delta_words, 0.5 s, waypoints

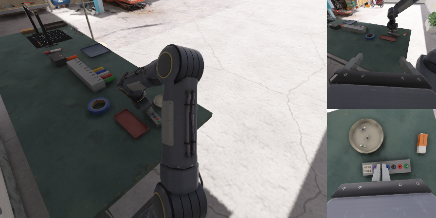R -64 593 591, 35 91 24, 56 0 -83, 4. L -408 393 115, 34 40 85, 91 10 -41, 110. Camera 629, 0 70 71, 100 0 0

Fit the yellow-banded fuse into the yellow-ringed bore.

R down 2 tipaway 0 open 15 L tipaway 0
